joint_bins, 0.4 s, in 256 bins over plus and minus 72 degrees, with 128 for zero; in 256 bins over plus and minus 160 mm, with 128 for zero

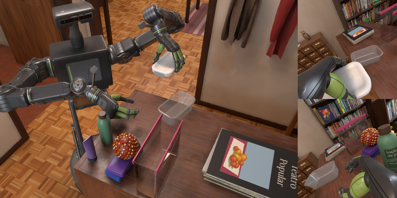R joints 106 23 -88 102 -127 40 -49, 511 141 1235, 5 91 -42, 100 -4 2, 50, tips 15 15 125, 23 82 126, 6 78 125, -10 40 66, -21 39 59. L joints -14 115 62 111 96 -99 80, 386 333 1302, 19 -18 -96, -79 -61 -4, 94, tips 15 10 124, 21 -99 125, 4 -99 125, -13 -99 121, -28 -106 101. Torso joints 426. Camera 1224 -35 1955, -69 24 -68, 33 94 -1

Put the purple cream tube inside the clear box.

125 152 140 160 118 143 152 122 128 128 128 128 126 127 128 128 128 128 128 129 128 128 128 133 125 128 132 130 122 130 210 128 128 128 128 128 128 128 128 128 128 128 128 128 128 128 128
